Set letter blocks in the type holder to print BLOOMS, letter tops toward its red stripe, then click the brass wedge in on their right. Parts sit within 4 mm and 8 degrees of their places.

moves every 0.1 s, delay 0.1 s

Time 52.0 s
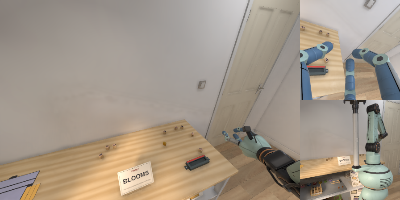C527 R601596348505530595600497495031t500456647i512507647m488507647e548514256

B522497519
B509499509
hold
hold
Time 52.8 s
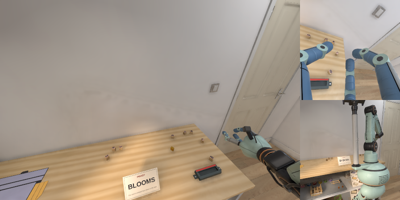C527 R601596348505530595600497495031t500456647i512507647m488507647e548514254

hold
R496502504499498501500
R490505510498496503500
R482510518495492505500
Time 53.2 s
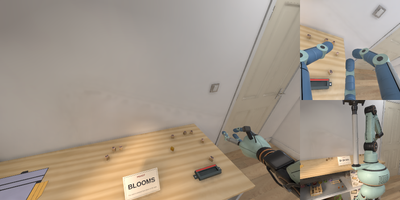C527 R600596349503531595600498497031t500456647i512507647m488507647e549514255

R472514525492488507500
R462519531490484508500
R455524534487482509500
R449527534485481508500
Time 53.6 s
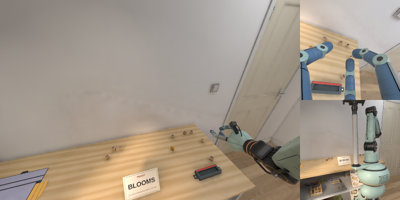C527 R585604361482542589598509516031t500456647i512507647m488507647e555516263

R448528531484482506500
R446530528484483505500
R445531525484483503500
R444531523484484501500
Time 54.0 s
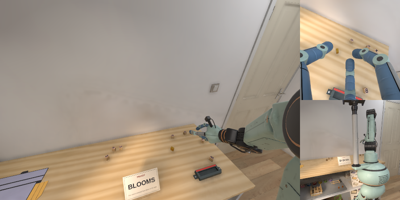C527 R562617373457558569590524536031t500456647i512507647m488507647e558521277

R443532521484485499500
R442532518485486497500
R441532517487487495500
R442531516489488493500
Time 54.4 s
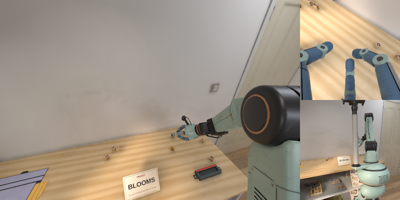C527 R537631381447573544582531549031t500456647i512507647m488507647e554528292

R442530514490489492500
R440529512492490492500
R439528511495491491500
R438526510497492491500
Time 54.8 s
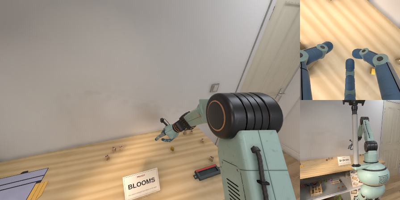C527 R515643385450583526577529556031t500456647i512507647m488507647e547535302

R437525508498493491500
R437523506500493492500
R436521504502493493500
R435519501504494494500
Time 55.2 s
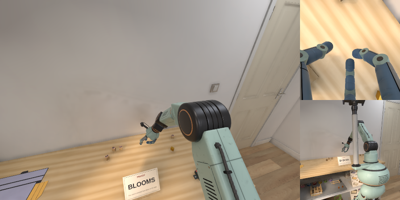C527 R484655389460590518573519566031t500456647i512507647m488507647e528548311

R436517498505495495500
R435515495505495496500
R434514493506495497500
R437512491506495498500
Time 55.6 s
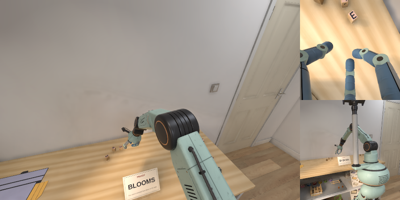C527 R460662388466592520569510572031t500456647i512507647m488507647e516555312

R442510489506495499500
R452507488505496499500
R462505490505497500500
R475503493
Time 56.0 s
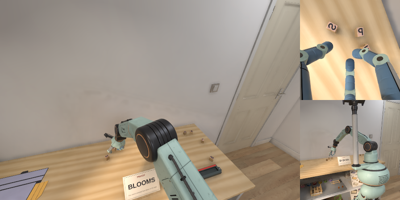C527 R435666383467591525564502577031t500456647i512507647m488507647e503564310

R486502495502499501500
R494500498
hold
R500500500
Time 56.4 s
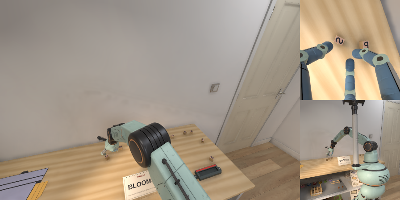C527 R427667381466590527562500578031t500456647i512507647m488507647e499566308

hold
hold
R498507499
R496514499
R492524500500499500500
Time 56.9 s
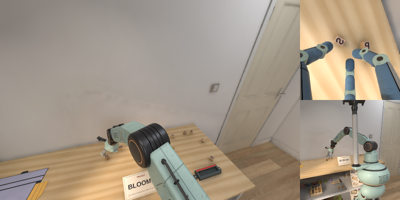C527 R427669381466590527562500578031t500456647i512507647m488507647e498566309

R490530501500498500500
R490529502
R491522503
R494513502
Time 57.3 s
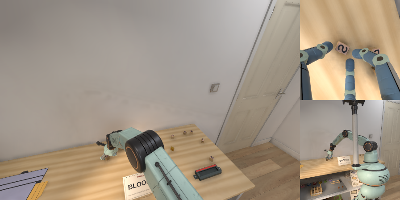C527 R422681382465590527561500579031t500456647i512507647m488507647e494578311

R496507501
hold
hold
hold
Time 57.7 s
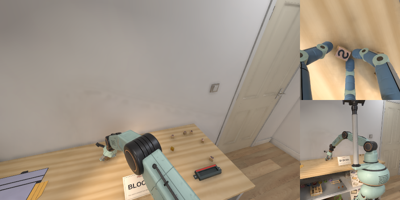C527 R421683382465590527561500579031t500456647i512507647m488507647e493580311

Rt500508500i495497499m505497499
Rt500507501
Rt500507500i495497498m505497498
Rt500507500i495497498m505497498
Rt500508499
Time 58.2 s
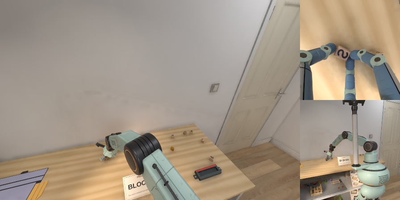C527 R421683382465590527561500579020t500463647i507504646m493504646e493580311

Rt500508499
Rt500509499i496497498m504498498
Rt500509498i494495496m506495496
Rt500510498
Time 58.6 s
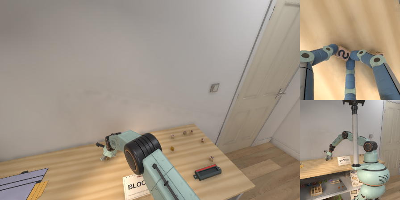C527 R421683382465590527561500579017t500467648i507505646m493505646e493580311

Rt500511497i495494496m505494496
Ri495493496m505493496
Rt500511497
hold
R500496500
R500489499
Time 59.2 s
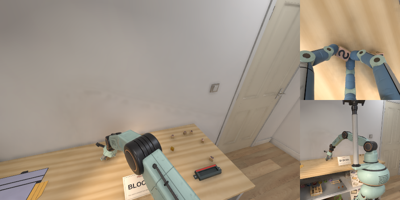C527 R421683382465590527561500579016t500467648i507505646m494505646e493580311

R502472498500499500500
R505457497500498500500
R513447492500497500500
R522446485500494500500
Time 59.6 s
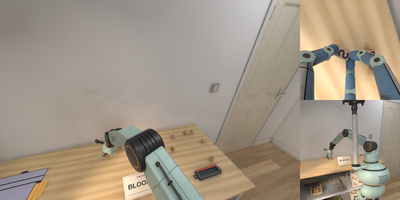C527 R423669381464590526559500580015t500468648i507503645m493505646e498566308

R532452477501491499500
R540462472501489498500t500511497
R546472468502488497500t500512497
R549481466503487496500
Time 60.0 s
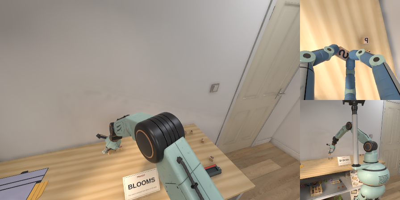C527 R438650371462589524548497588015t500468648i507502645m493505646e510544299

R551488464503487496500t500512496i495496497m504495497
R551494464503487495500m504494497
R551497463503486495500
R552499463502486495500
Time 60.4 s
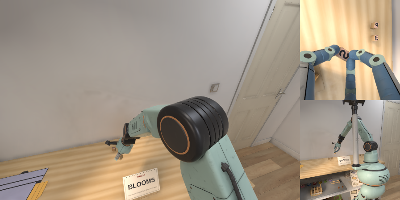C527 R457645357462590522533490594015t500470647i507502645m493506646e520533290

R552500463501486496500
R552502463500485497500
R552504464498485498500
R552506464497485499500
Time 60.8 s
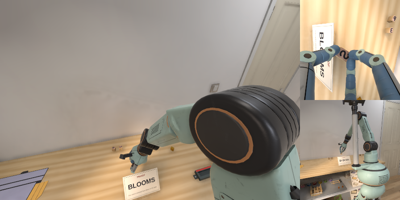C527 R482645339462591516509486599015t500470647i507502645m492507646e535522278

R552509464496485501500
R551513465494484502500
R547519468492485502500
R542525472491486501500
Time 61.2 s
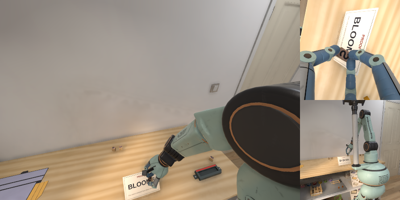C527 R504649324458591501487492599015t500470647i507502645m492507646e542521277

R530529480492489500500
R520529487494493500500
R510524493
R504515497
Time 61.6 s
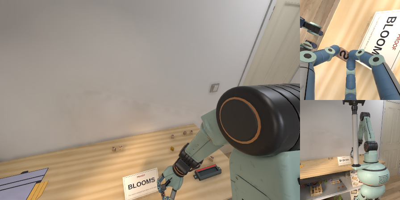C527 R515659316457590488474501597015t500470647i507502645m492507646e544525286

R501507499500499499500
R501502500
hold
R500500500
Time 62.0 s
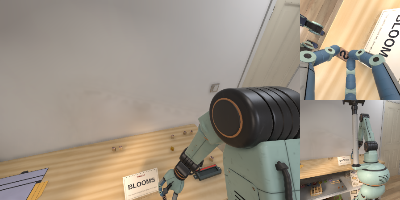C527 R516663315458590486473502596015t500470647i507502645m492507646e544527290

hold
B500498500
B500494500
B500490500
B500486500
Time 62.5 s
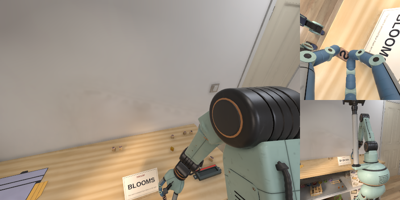C527 R516663315458590486473502596015t500470647i507502645m492507646e545527290

B500483500
B500479500
B500475500
B500472501
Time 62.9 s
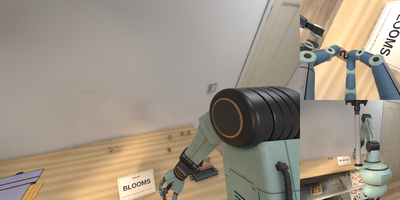C527 R516663315458590486473502596015t500470647i507502645m492507646e544527290

B500470501
B500468500
B500466500
B500464501
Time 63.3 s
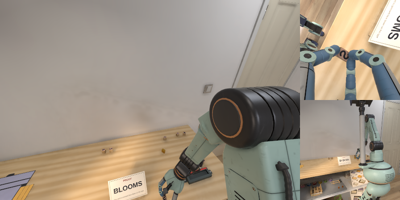C527 R516663315458590486473502596015t500470647i507502645m492507646e546527290

B500462501
B500462500
B500462500
B500461500
